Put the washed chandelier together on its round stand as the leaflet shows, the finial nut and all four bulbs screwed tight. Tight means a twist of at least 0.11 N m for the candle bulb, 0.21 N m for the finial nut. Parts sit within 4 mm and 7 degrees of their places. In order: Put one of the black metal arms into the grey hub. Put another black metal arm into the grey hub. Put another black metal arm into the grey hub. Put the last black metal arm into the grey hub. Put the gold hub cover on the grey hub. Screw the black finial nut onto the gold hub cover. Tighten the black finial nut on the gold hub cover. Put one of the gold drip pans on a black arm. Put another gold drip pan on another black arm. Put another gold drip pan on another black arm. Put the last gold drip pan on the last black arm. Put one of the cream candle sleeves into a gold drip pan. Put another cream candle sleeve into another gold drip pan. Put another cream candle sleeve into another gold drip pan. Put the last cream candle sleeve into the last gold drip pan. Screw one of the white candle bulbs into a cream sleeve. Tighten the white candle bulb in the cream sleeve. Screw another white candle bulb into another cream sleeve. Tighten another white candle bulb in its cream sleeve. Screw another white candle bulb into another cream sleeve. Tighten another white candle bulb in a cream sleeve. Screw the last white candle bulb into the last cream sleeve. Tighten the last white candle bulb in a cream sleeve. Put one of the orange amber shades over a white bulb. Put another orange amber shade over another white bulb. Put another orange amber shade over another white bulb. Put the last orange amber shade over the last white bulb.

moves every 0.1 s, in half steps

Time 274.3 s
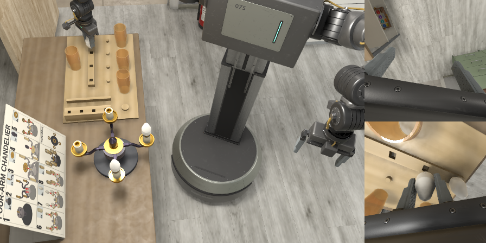C558 R416819550500600500432500573034e451710582 L613733369500600500594500466110e667653398

R514486445500478500500
R519478419502470501500
R524474408502464501500
R525474400500462500500e468498459
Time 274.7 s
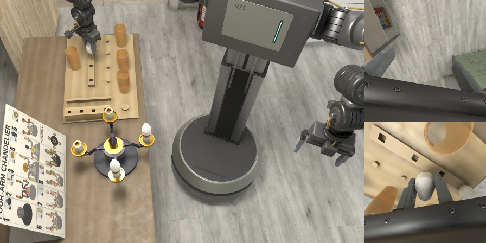C558 R420815536499600500419499558034e447709577 L613733369500600500594500466110e667653398

R524474403501462498500e465502451
R520474402500462500500e462502443
R518474401500462500500
R518474403501462498500
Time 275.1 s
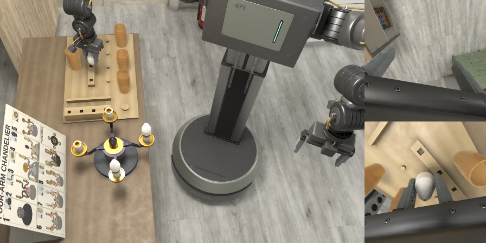C558 R424810516499600500406499534034e439709566 L613733369500600500594500466110e667653398

R517472400501460498500
R514474401500462500500
R514474401498462499500
R512474400498462499500
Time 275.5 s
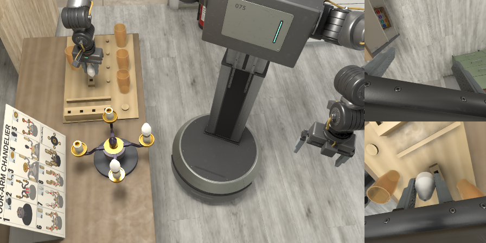C558 R427804495500600500400500507034e432708549 L613733368500600500594500466110e667653398

R509472401500462500500
R508472400500462500500
R508474400500462500500
R508474400500462500500e489484403 Le502500501
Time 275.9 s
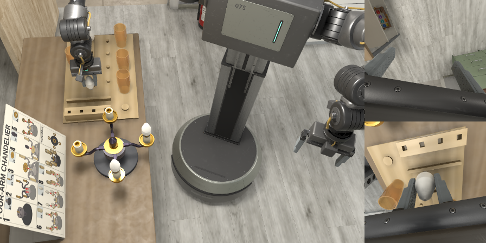C558 R429799475500600500402500480034e427708531 L613733369500600500594500466110e667652398

R508474400500460500500
R504472399499462502500
R503474401500462500500
R499472401500462500500e512472400
